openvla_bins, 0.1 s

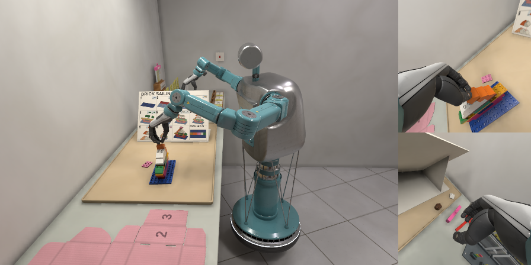R -64 -256 1661, 5 92 39, -100 6 0, 40, tips 15 19 124, 21 74 125, 4 74 125. L -170 36 1090, 4 92 40, 100 -3 -3, 0, tips 16 -40 123, 21 -54 124, 5 -54 124. Base. Camera 617, -5 -92 -40

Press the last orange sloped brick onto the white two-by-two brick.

128 128 128 128 128 128 106 128 128 128 128 128 128 128 128 128 129 133 130 128 128 128 15 128 128 128 128 128 128 128 128 128 128 128 128
